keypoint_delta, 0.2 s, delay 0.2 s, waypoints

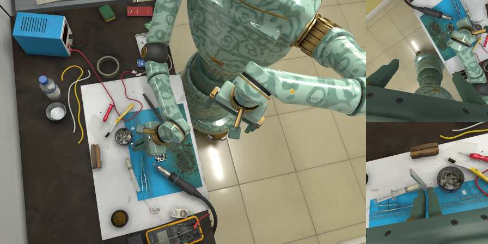R -50 1055 223, -62 77 -14, -23 -1 97, 7. L 203 726 242, 0 100 0, -85 0 53, 110. Camera 1129, 11 95 29, 99 -11 0

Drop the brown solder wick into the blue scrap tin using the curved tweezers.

R481490521498500504501500495 L500500500499500500499500500
